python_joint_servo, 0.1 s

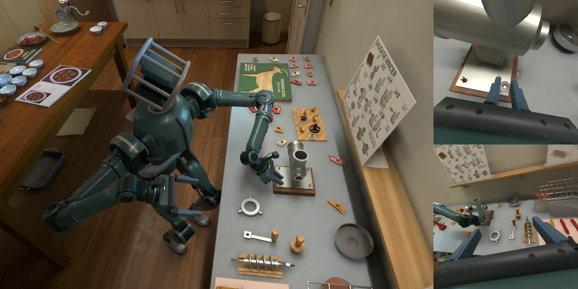R joints 94 86 -61 124 -68 51 -2, 431 -240 371, 66 64 -40, 70 -72 0, 110. L joints 93 32 -108 107 -136 90 113, 542 183 75, 61 37 -70, 52 -85 0, 21. Torso joints 345. Base. Camera 806 -557 1118, -45 52 -73, 79 61 -5
right.servo_j([1.647, 1.504, -1.068, 2.158, -1.180, 0.884, -0.035])
right.gripper.move(0.110)
left.servo_j([1.623, 0.561, -1.890, 1.871, -2.366, 1.566, 1.980])
left.gripper.move(0.021)
torso.move(0.345)
base.move(0.000, 0.000, 0.000)

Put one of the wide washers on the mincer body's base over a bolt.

left.servo_j([1.619, 0.560, -1.892, 1.870, -2.370, 1.564, 1.983])
left.gripper.move(0.019)
